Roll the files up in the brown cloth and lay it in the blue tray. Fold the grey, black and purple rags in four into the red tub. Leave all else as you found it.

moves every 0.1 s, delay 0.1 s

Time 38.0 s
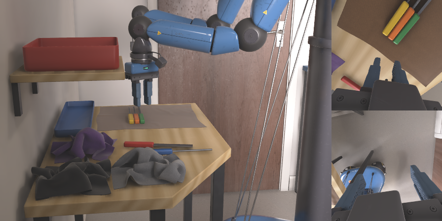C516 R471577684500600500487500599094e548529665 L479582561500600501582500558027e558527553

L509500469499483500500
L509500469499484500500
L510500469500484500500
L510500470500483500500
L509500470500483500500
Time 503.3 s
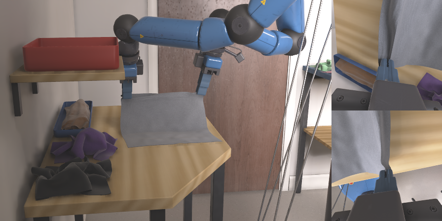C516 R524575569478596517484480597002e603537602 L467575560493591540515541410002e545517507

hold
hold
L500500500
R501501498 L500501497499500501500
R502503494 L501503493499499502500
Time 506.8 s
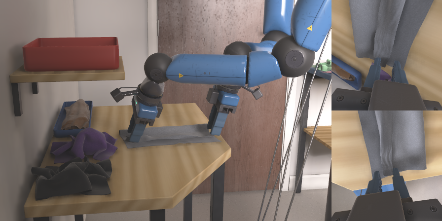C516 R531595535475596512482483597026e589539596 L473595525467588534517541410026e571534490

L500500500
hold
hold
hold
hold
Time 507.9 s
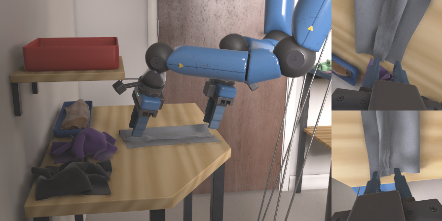C516 R529590538477597508472485595032e590539596 L476590523470592526527534410029e572534491

R488496514499486497500 L509496498497487491500
R488497514499486498500 L509497498498487491500
R488497514499485498500 L509497498498487491500
R488497514499485498500 L509497498498487491500
R489497514499486498500 L510497498498487491500
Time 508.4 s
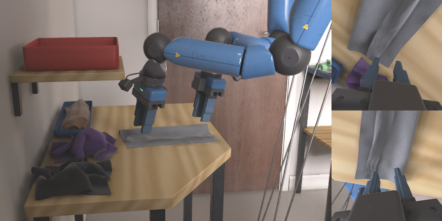C516 R522588545481598500446489583032e593539598 L481588522481597515554523419032e570534493

R489497514499486498500 L510497498497487492500
R488497514499486497503 L509497498497487492503
R488497514499486497500 L510497498498487491500
R488497513500485498500 L510497499498486491500
R489498509500485499500 L510499501499486494500
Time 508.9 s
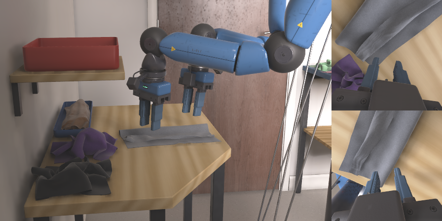C516 R515587553487599493425495566034e593539596 L486587520495600507576508435033e567532494

R490500503500485499500 L510500502500486497500
R490501500501484499500 L511500503501485499500
R489500499502484500500 L511500503501484499500
R489500498501485500500 L511501503501484499500
R489501498501485499500 L510501504501485500500
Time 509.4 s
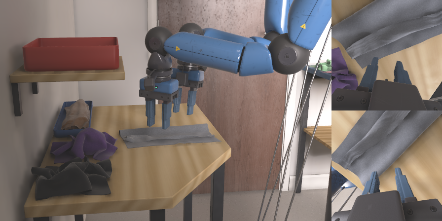C516 R509587555491599491408495540035e588539592 L492587522498600507592505460035e569533494

R489501499501484500500 L510502504501485499500
R490501499501484500500 L510501504501484499500
R489501499501485499500 L511501504501484500500
R489501499501484499500 L511501503501484500500
R489500499501484500500 L510500503501484499500
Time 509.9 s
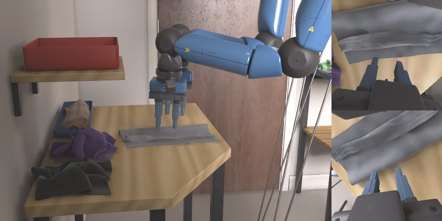C516 R503587554495599490401496510035e580539589 L498587524496600508599505490035e575535494

R490500499501485500500 L510500504501485499500
R492501499501488500500 L508501503501488499500
R494500499500492500500 L506501502501492500500
R497500500500496500500 L503500501500496500500
hold
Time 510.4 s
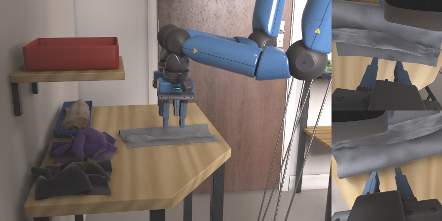C516 R498588553498600490401497487035e574538587 L502588526495600508599504512035e580537493

hold
hold
R500499504 L500500501500496500500
R499499508500499500500 L499500503500492499495
R498500513500499499500 L499499504499488499500
R497500516500499499500 L499499505499485499493
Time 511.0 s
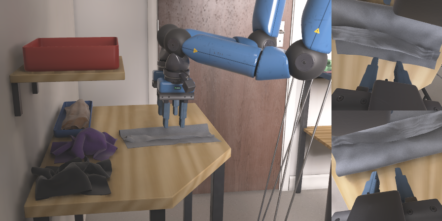C516 R498588555498600491401496486035e574538588 L502588526495600508598503519035e579536493

R497499518500499499500 L499500505499484498500
R497499518500499499500 L499499505499484498494
R497499518 L499499506499484499500
R497499517500499499500 L499499506499484499496
R497499517500498499500 L498499505499483498500
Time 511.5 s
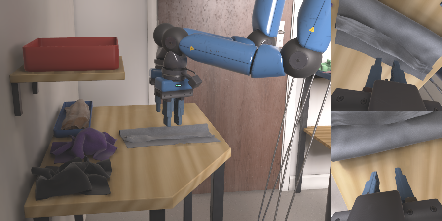C516 R496587565500600490401498485035e574538589 L501587529496600504588501547023e577536495

R497499518 L498499505499483498497
R497499518500499500500 L499499506499484499500
R497499517500499499500 L499499506499484499496
R498499514 L499499505499484498500
R499500510 L499500505499484498500
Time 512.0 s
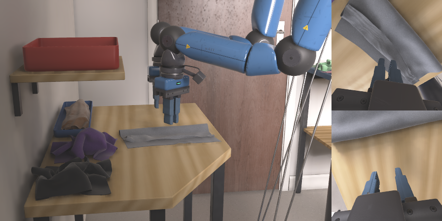C516 R495587575502599490402500482035e573538590 L500587532498600501568500573012e574534497

R499500505500500500500 L499500506499483499500
L499501507500483500497
L499502507500484500500
L498502507500484500500
L498502508500484500500
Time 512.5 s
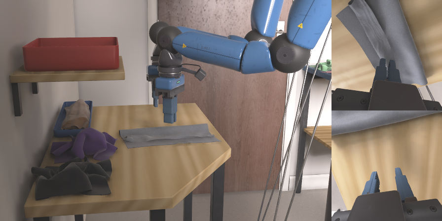C516 R494587577502599490402500482035e572538591 L500588536500600500542500591007e571533500

L498502508500483500500
L498502507500483500500
L498502507500484500503
L498502508501484500503
L498502508501484500497
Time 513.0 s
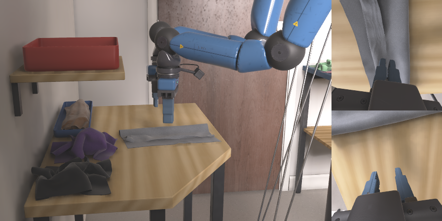C516 R494587577502599490402500482035e572538591 L498589540500600500510500599007e569532502

L498504507500484500497
L499507507500484500500
L499512505500490500500
L500517502500496500497
L500516500
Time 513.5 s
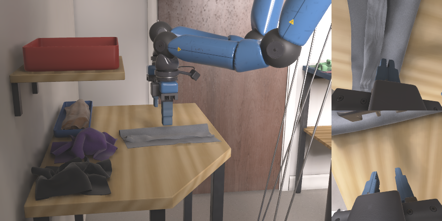C516 R494587577502599490402500482035e572538591 L497593544500600500483500599004e567531504

L500513500
L500510500
L501508500
hold
hold
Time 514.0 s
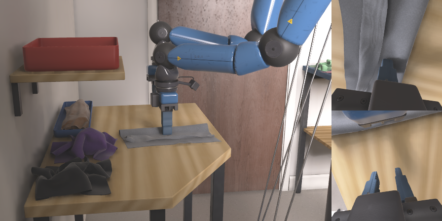C516 R494587577502599490402500482035e572538591 L497600544500600500482500598000e566530504

hold
L500501498500500500510
L501501497500500500520
L501501497
L501501496500500500530
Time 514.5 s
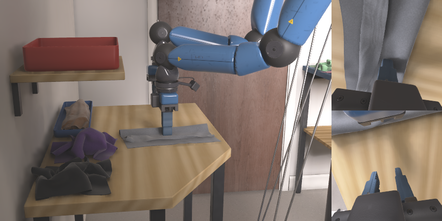C516 R494587577502599490402500482035e572538591 L498600543500600500482500598001e567531504

L501501495
L501502494500500500517
L501502494
L502501494500500500511
L502502493
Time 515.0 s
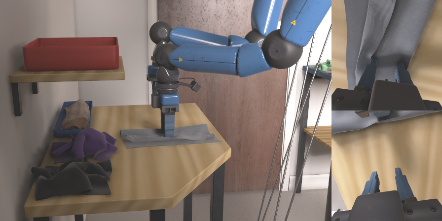C516 R494587577502599490402500482035e572538591 L498600541500600500482499598046e568531503

L501502493500500500510
L501501493
L501501494500500500511
R500500500 L501502494
L501502494500500500511
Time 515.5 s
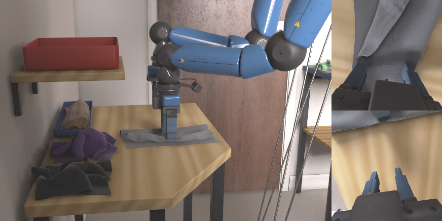C516 R494587577502599490402500482035e572538591 L499600537500600500482500598070e569532501

L502502494
L502502494
L501502493
L501502494
L501502496
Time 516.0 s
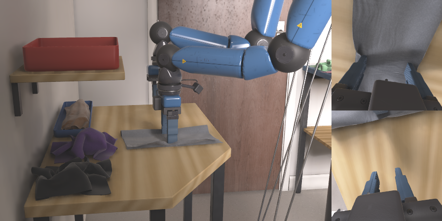C516 R494587577502599490402500482035e572538591 L499600535500600500482500598080e571533500

hold
hold
hold
L501499499
L501496499500500500497
L500491499
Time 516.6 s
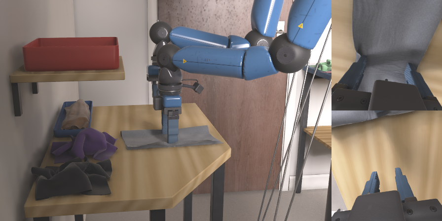C516 R494587577502599490402500482035e572538591 L499599534500600500482500598080e571533499

L500488499500500500494
L500490499500503500497
L501493498500508500495
L502492496500512500500
L503490495500515499493
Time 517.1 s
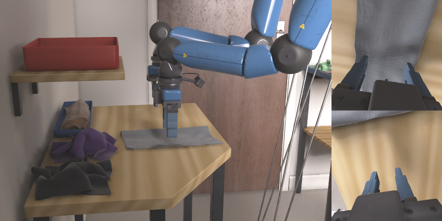C516 R494587577502599490402500482035e572538591 L500594533499600500490500600075e572534499

L502489495500517500500
L502490495500517500493
L502491495500517500493
L502493495500517500492
L502497496500516500500
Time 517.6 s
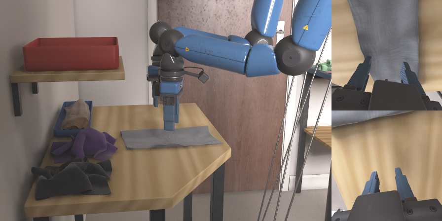C516 R494587577502599490402500482035e572538591 L501589530500600500523500597056e574534497

L502500497500516501497
R501500496 L501501497501517501500
R502500492 L501500496501517501500
R502500488 L501499496501516501500
R502501485501500500500 L501500497501516501495
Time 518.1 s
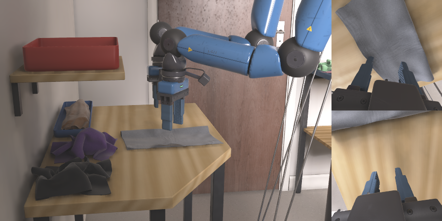C516 R495587575502599490402500482035e573538590 L502589528498600502553499585053e576535496

R502501483 L501501497500517501500
R503501483 L501500496500517500497
R503501483 L501500496501517500500
R503501483500500500500 L501500497501516501500
R502500483501500500500 L501500497501516501500
